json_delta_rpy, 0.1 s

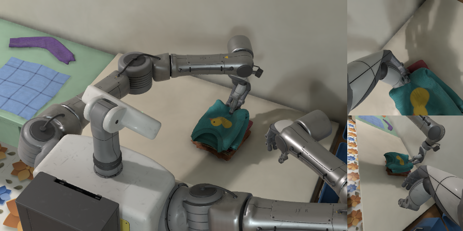R 489 -307 963, 0 0 -100, 70 71 0, 37, tips 14 24 134, 25 77 135, 6 78 135, -11 78 132. L 687 -99 880, -57 8 -82, -81 12 58, 0, tips 17 -42 135, 26 -55 136, 10 -58 137, -11 -51 131. Base. Camera -694 -507 2219, 66 30 -69, 43 -90 2

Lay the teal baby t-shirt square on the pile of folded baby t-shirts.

{"right": {"grip": 0.36}, "left": {"position": {"x": 1.0, "y": -0.1, "z": 0.0}, "rotation": {"roll": 0.1, "pitch": 0.3, "yaw": -0.3}}}
